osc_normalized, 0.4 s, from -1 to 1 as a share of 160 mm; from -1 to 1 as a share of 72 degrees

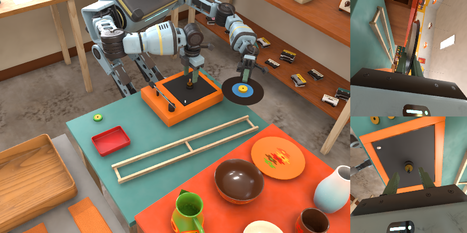R 563 -191 124, 0 0 -100, 97 -24 0, 52. L 765 -73 132, 43 -90 -1, 1 0 100, 13. Camera 1231 -1097 1030, -44 54 -72, 75 66 3

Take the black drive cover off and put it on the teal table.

[-0.006, -0.008, -0.213, 0.000, 0.000, 0.000, 0.06, 0.000, 0.000, 0.000, 0.000, 0.000, 0.000, 1.00]
